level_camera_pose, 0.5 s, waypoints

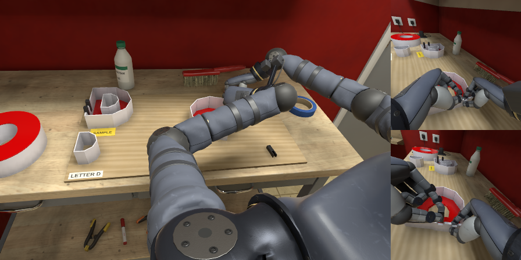R 158 533 726, -18 91 -38, -91 -1 41, 0, tips 15 32 124, 18 46 124, 6 46 62, -10 43 55, -22 42 51. L 158 469 680, 10 70 70, 99 2 -15, 1, tips 16 -36 125, 16 -59 125, 7 -44 65, -10 -42 58, -21 -41 52. Base. Camera 587, 4 67 74, 100 -6 0
R539633431482591462409499541000t500500500i500500500m500500500r500500500l500500500 L539617420510570570599502485001t500500500i500500500m500500500r500500500l500500500 B500500500

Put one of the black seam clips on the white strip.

Rt505513496i501487494r500499500l501499500 L540623420509571569598505482000t501493498i501507498
